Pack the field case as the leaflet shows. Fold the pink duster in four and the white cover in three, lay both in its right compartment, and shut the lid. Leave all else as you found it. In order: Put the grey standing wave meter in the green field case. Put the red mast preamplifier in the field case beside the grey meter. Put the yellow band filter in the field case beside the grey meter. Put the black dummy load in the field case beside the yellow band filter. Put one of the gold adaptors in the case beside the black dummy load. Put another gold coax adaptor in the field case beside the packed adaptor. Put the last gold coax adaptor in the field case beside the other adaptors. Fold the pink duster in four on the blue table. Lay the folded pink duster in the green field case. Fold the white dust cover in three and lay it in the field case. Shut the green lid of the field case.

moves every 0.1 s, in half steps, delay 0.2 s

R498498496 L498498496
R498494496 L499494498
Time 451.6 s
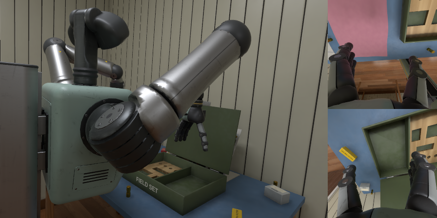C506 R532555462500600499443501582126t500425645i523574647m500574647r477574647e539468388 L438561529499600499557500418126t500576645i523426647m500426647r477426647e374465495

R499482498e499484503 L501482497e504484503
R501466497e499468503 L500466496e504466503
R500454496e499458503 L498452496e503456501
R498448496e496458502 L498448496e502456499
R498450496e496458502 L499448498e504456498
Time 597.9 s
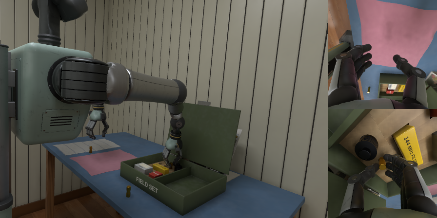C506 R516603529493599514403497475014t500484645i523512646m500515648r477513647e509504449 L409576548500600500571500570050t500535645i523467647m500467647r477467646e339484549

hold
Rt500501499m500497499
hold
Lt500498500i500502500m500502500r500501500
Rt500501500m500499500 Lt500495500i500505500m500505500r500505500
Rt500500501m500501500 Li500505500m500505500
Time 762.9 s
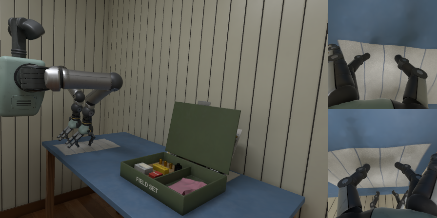C506 R374607590484597517426500433058t500461645i523603629m500537647r477603629e432500532 L341606627484597518574500567058t500539645i523402633m500463647r477400631e307490646

R501520496 L499520496
R501512498 L499514498
R501512498 L499512498
R501514498 L499514498
R501514498 L500514500
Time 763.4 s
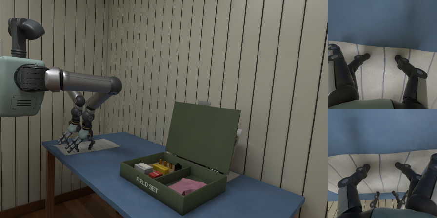C506 R374612590484597518426500433059t500461645i523603629m500537646r477603629e431503532 L341612626484597518574500567058t500539645i523402633m500463646r477400631e308493646

R501514498500500500500 Lt500499500
Rm500499502
Lm500500502
Rt500501500 L499514498
hold
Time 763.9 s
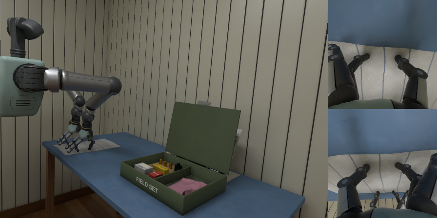C506 R374612590484597518426500433059t500461645i523603629m500537646r477603629e431504532 L341612626484597518575500567058t500539645i523402633m500463645r477400631e308494646

Rt500502500 Lt500498501m500501502r500497498
R501508498t500505500m500495501 L498508499t500495500m500504501
R503502495 L498502501
R503500495 Lm500505501
Rt500505500m500495500 Lt500495500
Rt500505500m500495500 Lt500495500
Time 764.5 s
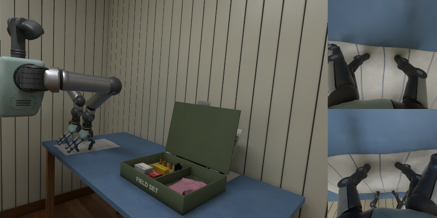C506 R374612590483597518426499433055t500464645i523603629m500536646r477603629e432503532 L341612627484597518574500567056t500536645i523402633m500462646r477398629e308493646

Rt500505500m500495500 Lt500495500
Rt500505500m500495500 Lt500495500m500505500
Rt500505500m500495500 Lt500495500
Rt500505500m500495500 Lt500495500
Rt500505500m500495500 Lt500495500
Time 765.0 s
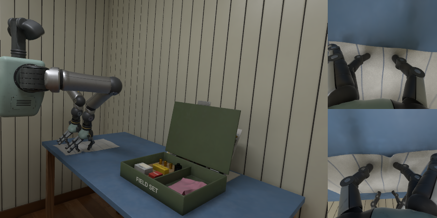C506 R374612590484597518426500433045t500470645i523603629m500533647r477603629e432503532 L341611627484597518574500567049t500531645i523402633m500464647r477397629e308493646

Rt500505500m500495500 Lt500495500m500505500
Rt500505500m500495500 Lt500495500
Rt500505500m500495500 Lt500495500m500501500
Rt500505500m500495500 Lt500495500
Rt500505500m500495500 Lt500494500
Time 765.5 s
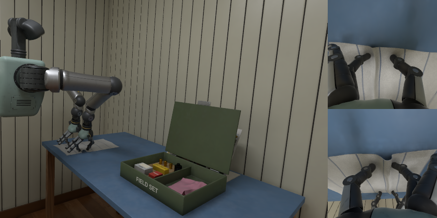C506 R374612590484597518426500433035t500476645i523603629m500528647r477603629e432503532 L341611627484597518574500567044t500526645i523402633m500465647r477397629e308493646

R499502498t500505500m500495500
Rt500505500m500495500 Lt500494500m500501500
Rt500505500m500495500 Lt500494499
Rt500505500m500495500 Lt500494499
Rt500505500m500495500 Lt500494499
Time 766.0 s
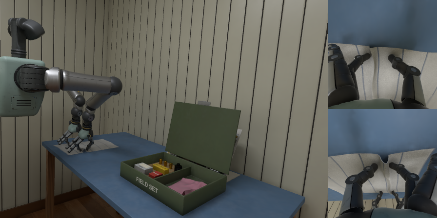C506 R374612590484597518426500433023t500481645i523603629m500522647r477603629e432503532 L341611627485597518574499567040t500522645i523402633m500464646r477397629e308493646

Rt500506500m500495500 Lt500495500
Rt500506500m500495500 Lt500495500
Rt500506500m500495500 Lt500495500
Rt500506500m500495500 Lt500495500
Rt500506500m500495500 L495504497t500495500
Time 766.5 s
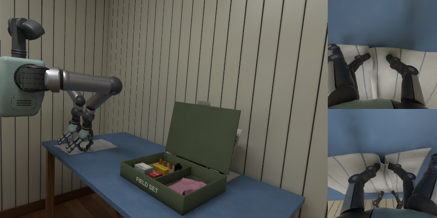C506 R374612590484597519426501433011t500487645i523603629m500515647r477603629e432503532 L341611627485597518574499567035t500517645i523402633m500464646r477397629e308493646

Rt500506500m500494500 Lt500495500
Rt500506500m500494500 Lt500494499
Rt500507499m500494499
Rm500493499 Lt500494499
Rt500503499m500495499 Lt500495500m500499500
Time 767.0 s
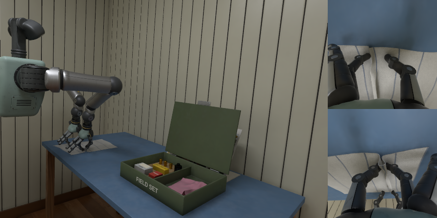C506 R375611590485597519426501433000t500492646i523603629m500510648r477603629e432503532 L341611627485597519574499567030t500512645i523402633m500464646r477397629e308493646

Rt500507497i500499501m500492497r500499501
Rt500511495i500495504m500486494r500496503 Lt500496500
Rt500513494i500494505m500483492r500493506 Lt500495500
Rt500521489i500494505m500471484r500494505 Lt500495500
Rt500530481i500494505m500459470r500494505 Lt500495500
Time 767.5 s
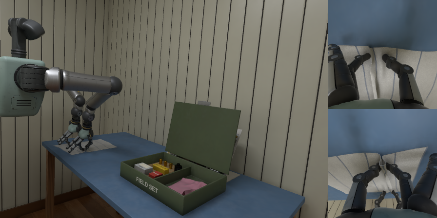C506 R375611590484597519426501433000t500492646i523599632m500509648r477599632e432503532 L341611627485597519574499567025t500507645i523402633m500464646r477397629e308493646

Rt500534477i500494505m500454464r500494505 Lt500495497i500496496m500509499r500501501
Ri500493505r500493505 Lt500486492i500498498m500526494r500505504
Ri500493504m500456465r500495503 Lt500476484i500501501m500541484r500506505
Rt500532478i500495503 Lt500474483i500504503m500543480r500506505
Ri500494503 Lt500480487i500505503m500533484r500506505
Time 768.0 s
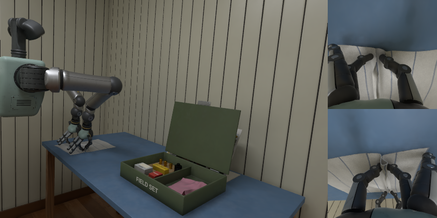C506 R374612590484597519426501433000t500494645i523589639m500508647r477588640e432503532 L341612627484597518574500567000t500496640i523404635m500480643r477401632e308494646

Ri500493504r500503498 Lt500480486i500505504m500535482r500506505
Lt500481487i500507504r500507505
Ri500495503 Li500507504m500535481r500507504
Li500505503r500505503
Ri500496502 Li500506503m500536480r500506503
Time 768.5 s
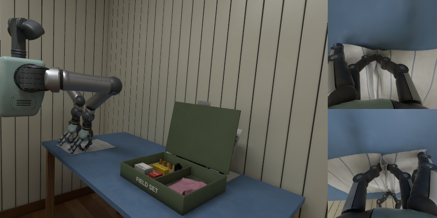C506 R374612590484597518426500433000t500494645i523584643m500508647r477586642e432503532 L341612627484597518574500567000t500493639i523413641m500481643r477411640e308493646

Ri500497501 Lr500507504
hold
Ri500496502 Li500504502r500506503
Ri500495502 Li500504502
Lr500505502
Lt500489492i500498499m500530485r500501500
